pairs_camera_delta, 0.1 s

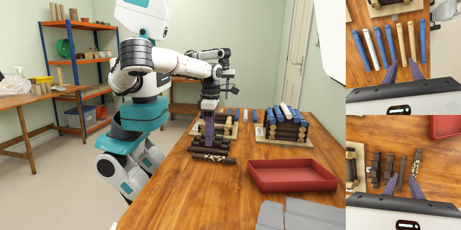R 140 97 845, 3 96 29, -31 28 -91, 40. L 303 -112 1364, 2 96 29, -95 -7 30, 40. Base. Camera 404, -2 -96 -29

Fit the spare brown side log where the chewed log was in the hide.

R: position x=-2 y=-1 z=+9 rotation rx=+0.3 ry=+0.0 rz=+0.1 | L: position x=+0 y=+0 z=+0 rotation rx=+0.0 ry=+0.0 rz=-0.1 | base forward=+0 left=+0 turn_left=+0.0
